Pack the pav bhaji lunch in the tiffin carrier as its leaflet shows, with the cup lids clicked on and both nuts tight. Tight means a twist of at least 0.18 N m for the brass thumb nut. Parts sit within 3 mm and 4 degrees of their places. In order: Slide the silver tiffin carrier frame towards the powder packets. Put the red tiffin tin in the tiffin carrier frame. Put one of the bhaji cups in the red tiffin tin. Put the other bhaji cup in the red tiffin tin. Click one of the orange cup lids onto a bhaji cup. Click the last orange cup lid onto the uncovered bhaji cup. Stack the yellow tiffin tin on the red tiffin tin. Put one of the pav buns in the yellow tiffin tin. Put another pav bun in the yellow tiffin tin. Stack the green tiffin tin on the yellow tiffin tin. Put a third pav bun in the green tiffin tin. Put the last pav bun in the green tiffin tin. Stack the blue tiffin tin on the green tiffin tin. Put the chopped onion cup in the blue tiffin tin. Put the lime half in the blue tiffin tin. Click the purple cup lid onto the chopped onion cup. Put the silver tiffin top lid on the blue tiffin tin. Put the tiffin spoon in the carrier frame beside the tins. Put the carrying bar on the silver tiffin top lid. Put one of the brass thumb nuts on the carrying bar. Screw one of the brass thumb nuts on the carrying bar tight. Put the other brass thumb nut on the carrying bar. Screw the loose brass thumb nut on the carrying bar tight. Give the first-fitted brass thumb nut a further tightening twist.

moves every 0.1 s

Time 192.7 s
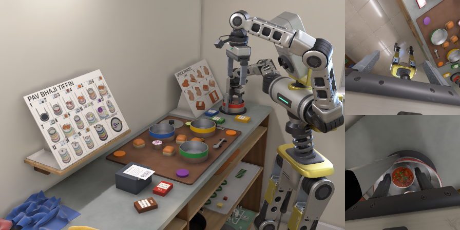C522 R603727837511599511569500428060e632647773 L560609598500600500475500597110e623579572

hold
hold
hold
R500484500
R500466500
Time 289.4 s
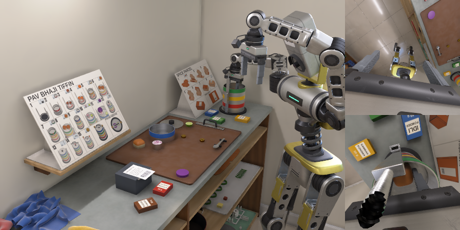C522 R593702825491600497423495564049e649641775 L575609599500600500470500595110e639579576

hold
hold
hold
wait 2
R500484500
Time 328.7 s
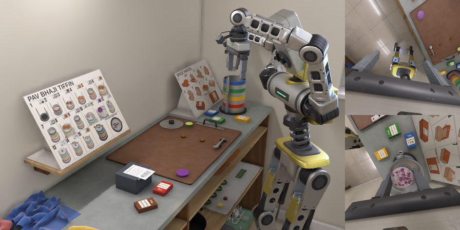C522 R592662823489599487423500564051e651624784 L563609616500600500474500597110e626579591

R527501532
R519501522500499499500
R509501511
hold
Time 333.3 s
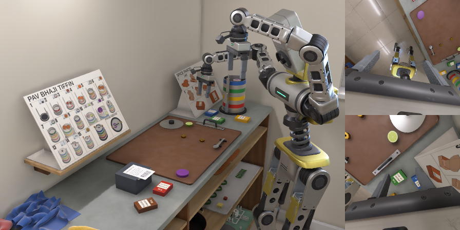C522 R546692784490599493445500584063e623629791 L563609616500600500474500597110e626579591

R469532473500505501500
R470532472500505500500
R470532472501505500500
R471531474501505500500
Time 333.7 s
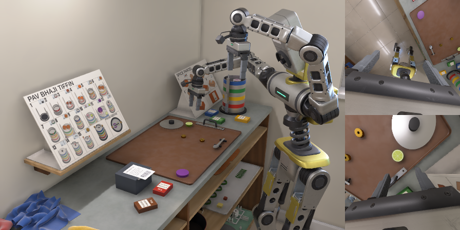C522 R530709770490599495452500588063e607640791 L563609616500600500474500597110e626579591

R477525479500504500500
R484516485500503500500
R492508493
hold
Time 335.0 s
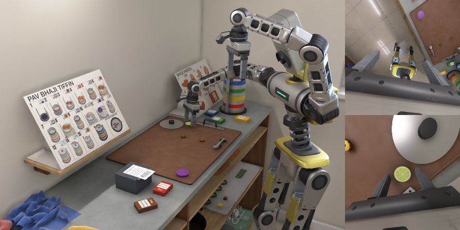C522 R525729764489599495456500590063e597652787 L563609616500600500474500597110e626579591

R500510500
R500507500
R500504500
hold
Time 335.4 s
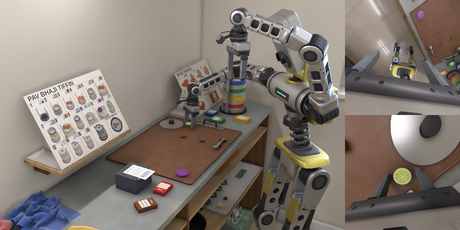C522 R525731764489599495456500590063e596653787 L563609616500600500474500597110e626579591

hold
R500500500500500500475
hold
hold
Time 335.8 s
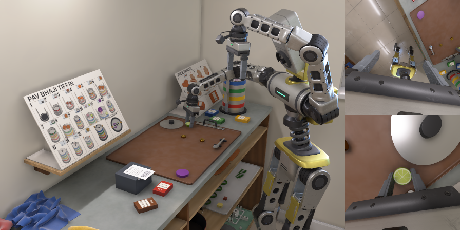C522 R525732764489599495456500590040e596653787 L563609616500600500474500597110e626579591

hold
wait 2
R500485500
R501469501
R505458504500499500500
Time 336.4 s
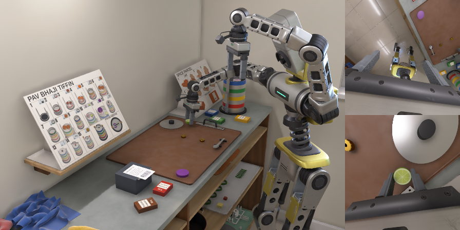C522 R525727764489599495456500590040e597650788 L563609616500600500474500597110e626579591

R509454507500498500500
R514455512500497500500
R519458517500496500500
R524461521499495499500
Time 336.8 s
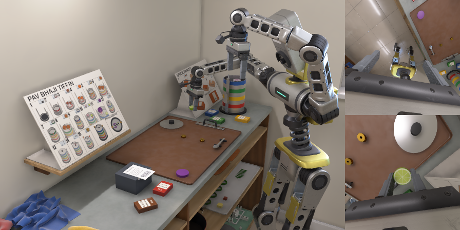C522 R530707768489599495452499588040e606640790 L563609616500600500474500597110e626579591

R526463522499494499500e529478503
R527464523500494500500e532482502
R527465524500494500500e532483500
R527465524500495499500
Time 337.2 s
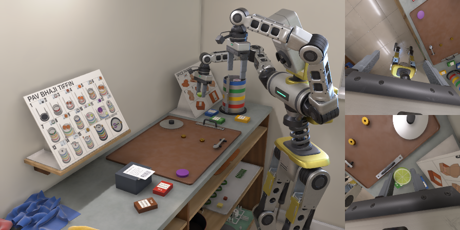C522 R543689780489599493444500583040e621631791 L563609616500600500474500597110e626579591

R526465524500495499500
R527466524500494500500
R529467525500494500500
R531471527500494500500
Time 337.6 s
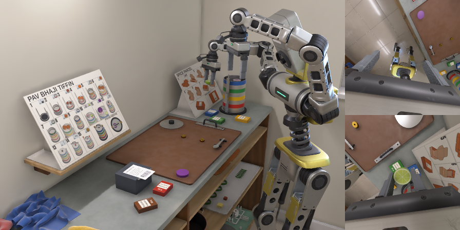C522 R555673791490599492437500578040e632626789 L563609616500600500474500597110e626579591

R533476529500494500500
R535483531500494499500
R536488533501494499500
R537494533501494500500
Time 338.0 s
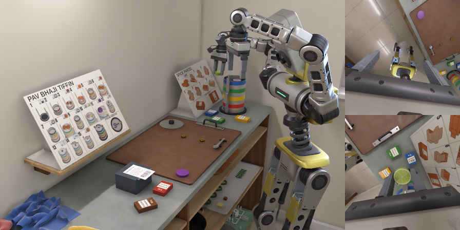C522 R571665804491599491430500571040e643624787 L563609616500600500474500597110e626579590

R538498533500495500500
R538500533500495499500
R535501532500495499500
R528502525500496500500
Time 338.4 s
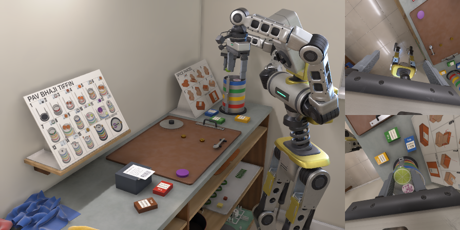C522 R587665819492599490424500565040e650625785 L563609616500600500474500597110e626579590

R520501517501497500500
R510500509
R503500503
hold
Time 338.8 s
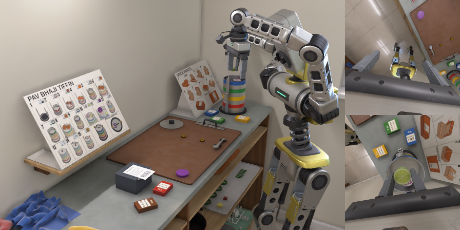C522 R593665824492599491422500563040e652626784 L563609616500600500474500597110e626579590

hold
R500512500
R500525500
R499532500
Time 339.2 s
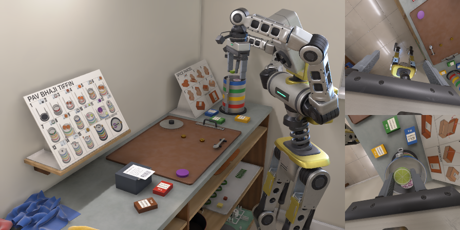C522 R593670824492599491422500563040e653628784 L563609616500600500474500597110e626579590

R499535500
R500535500
R500532500
R500525500
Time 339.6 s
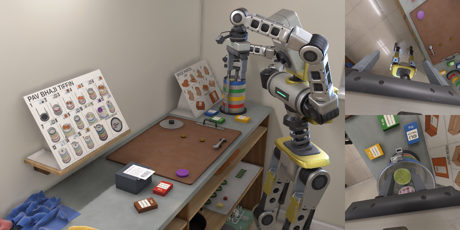C522 R593684824492599491423500563040e654633785 L563609616500600500474500597110e626579590

R500517500
R500511500
R500507500
R500504500
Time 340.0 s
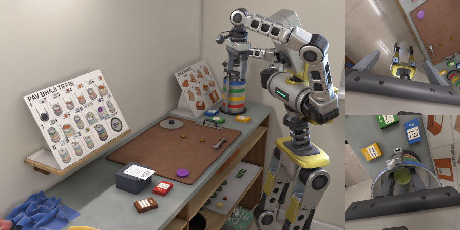C522 R593691824492599491422500563040e655635785 L563609616500600500474500597110e626579590

hold
hold
R500500500
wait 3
R500500500500500500512
hold
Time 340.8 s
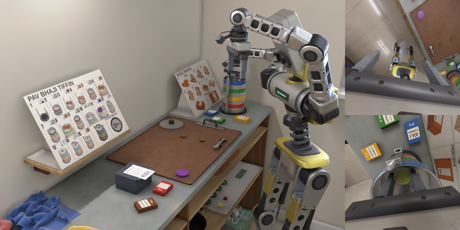C522 R593691824492599491422500563040e655635785 L563609616500600500474500597110e626579590

hold
hold
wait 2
R500485500
R500469500
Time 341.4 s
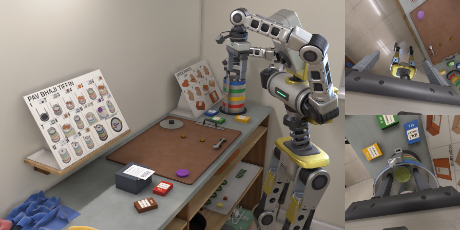C522 R593687824492599491422500563052e654634785 L563609616500600500474500597110e626579591

R500458499
R498453496
R493457484499499500500
R487467470499499500522
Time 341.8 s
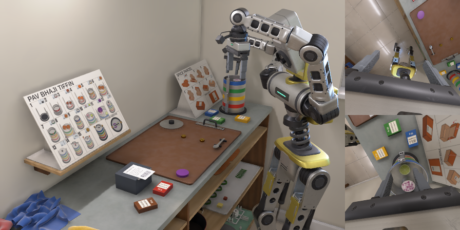C522 R590668819492599490422500563052e653628784 L563609616500600500474500597110e626579591

R483481459
R480493453500499500500
R479499451
R479501451
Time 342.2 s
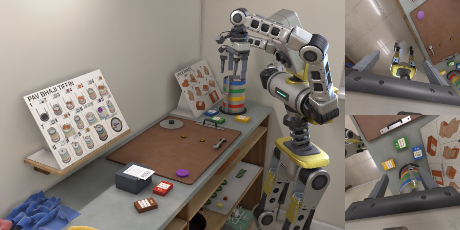C522 R582665798492599491421500562074e654625783 L563609616500600500474500597110e626579591

R480503451
R479506451499499501500
R479509451
R480511451499499500500
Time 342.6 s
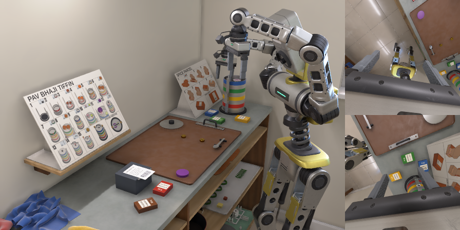C522 R574667779492599491421499561074e650624785 L563609616500600500474500597110e626579591

R480513452
R479515453
R480515453499499501500
R480515453
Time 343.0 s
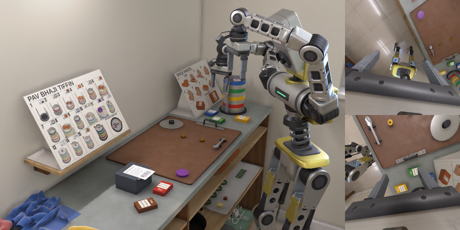C522 R564674756492599490420499560074e637625788 L563609616500600500474500597110e626579591

R480516453499499500500
R480516453
R480516453
R481516453499499501500
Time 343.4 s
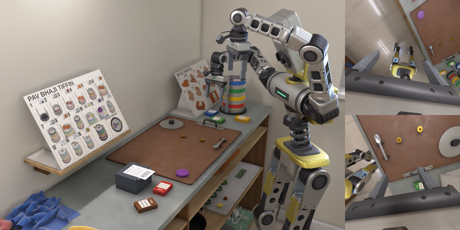C522 R555681735492599490420500559074e614633791 L563609616500600500474500597110e626579591

R481515454
R480515454
R480516453e441550468
R480516452499499500500
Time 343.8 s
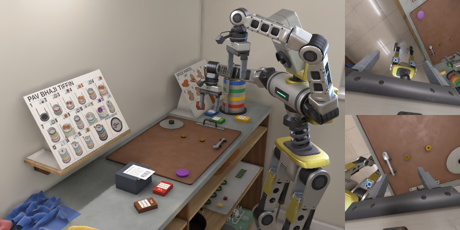C522 R547687717492599489419500559074e586657782 L563609616500600500474500597110e626579591

R481515452e457526462
R481515453e463516462
R481515453500499501500e467507463
R481516453e471505463
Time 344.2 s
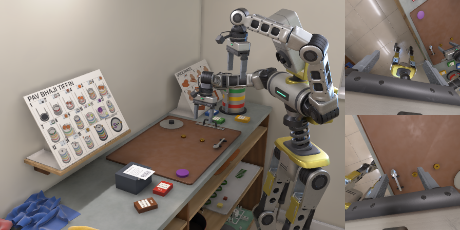C522 R538695693492599489418500558074e569665764 L563609616500600500474500597110e626579590

R480516454499499501500e475507461
R480515453
R480515453499499500500
R481516454
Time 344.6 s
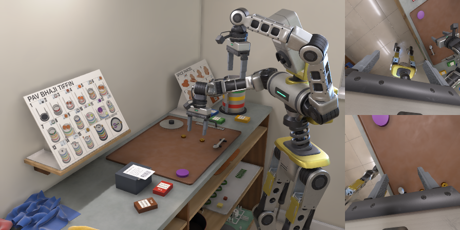C522 R529702672492599488418500557074e558668745 L563609616500600500474500597110e626579591

R480516454499499501500
R480516453499499501500
R480516453
R480516454499499501500
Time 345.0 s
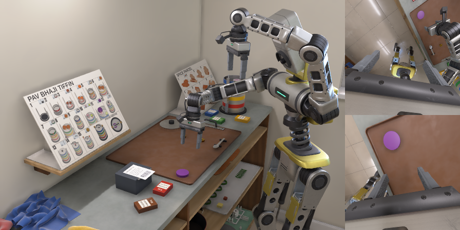C522 R520709651492599488417500556074e554670725 L563609616500600500474500597110e626579591

R480516454
R481515456
R484512465499499501500
R488508476
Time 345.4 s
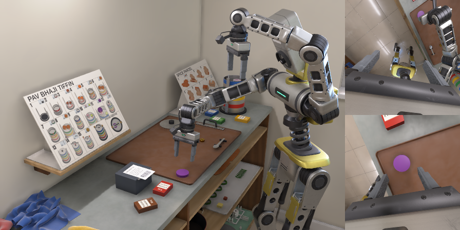C522 R513714634491599488417500555074e554668704 L563609616500600500474500597110e626579591

R493504488
hold
R499501501
hold
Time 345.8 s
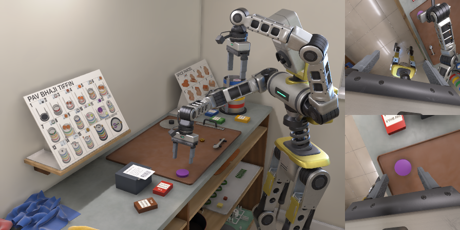C522 R512715632491599487417499555074e555667700 L563609616500600500474500597110e626579591

hold
hold
R500511500
R500523499
R500529499500500499500
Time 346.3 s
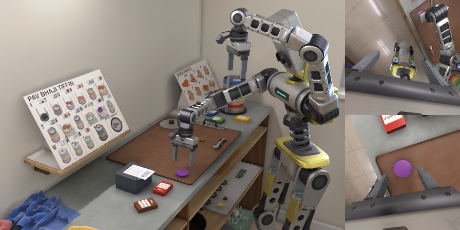C522 R512720632491599487417500555074e555670700 L563609616500600500474500597110e626579591

R500529500
R500523500
R500515500
R500510500
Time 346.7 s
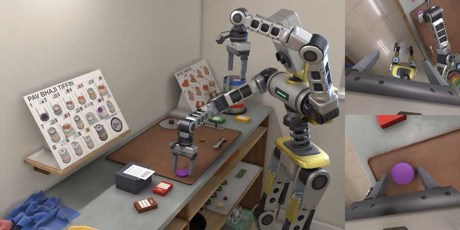C522 R512730632492599487417500555074e557674699 L563609616500600500474500597110e626579591

R500508500
hold
hold
R500500500500500500460
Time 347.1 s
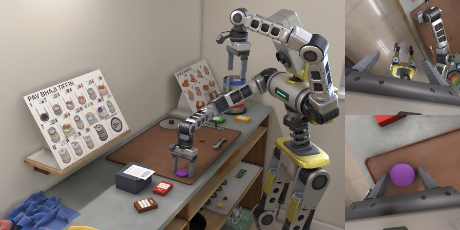C522 R512732632492599487417500555074e558674698 L563609616500600500474500597110e626579591

R500500500500500500460
R500500500500500500460
R500500500500500500490
R500500500500500500490
R500500500500500500490
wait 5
